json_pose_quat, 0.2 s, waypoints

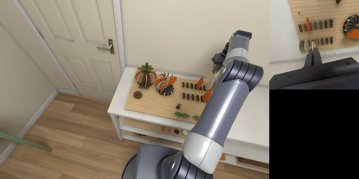R 676 -223 1071, 2 0 -100, -14 99 -1, 3. Base. Camera 15 169 1589, 60 14 -79, 22 -97 0
{"arm": {"position": [0.676, -0.223, 1.071], "rotation": [0.009, -0.072, 0.997, -0.002], "gripper": 0.003}, "base": [0.000, 0.000, 0.000]}

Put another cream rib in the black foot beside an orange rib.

{"arm": {"position": [0.672, -0.190, 1.068], "rotation": [0.004, -0.219, 0.976, -0.001], "gripper": 0.000}}
